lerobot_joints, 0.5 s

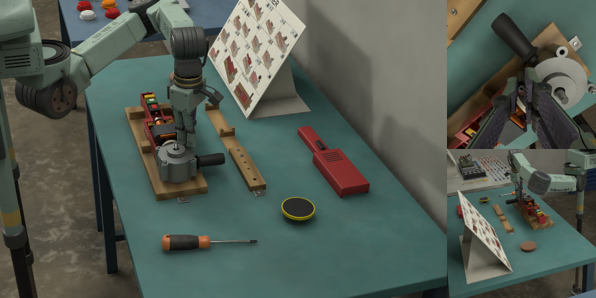R joints -37 104 67 126 65 99 -50, 531 -173 103, 0 0 -100, -69 -73 0, 8. Torso joints 619. Base. Camera 178 -1494 974, 26 79 -55, 95 -30 3
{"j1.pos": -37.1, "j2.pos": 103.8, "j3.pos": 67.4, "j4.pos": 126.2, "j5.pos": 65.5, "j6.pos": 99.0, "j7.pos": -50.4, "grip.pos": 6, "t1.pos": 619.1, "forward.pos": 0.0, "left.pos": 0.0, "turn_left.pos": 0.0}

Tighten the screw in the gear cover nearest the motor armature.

{"j1.pos": -36.6, "j2.pos": 103.0, "j3.pos": 67.2, "j4.pos": 126.2, "j5.pos": 65.8, "j6.pos": 99.6, "j7.pos": -29.2, "grip.pos": 0, "t1.pos": 619.7, "forward.pos": 0.0, "left.pos": 0.0, "turn_left.pos": 0.0}
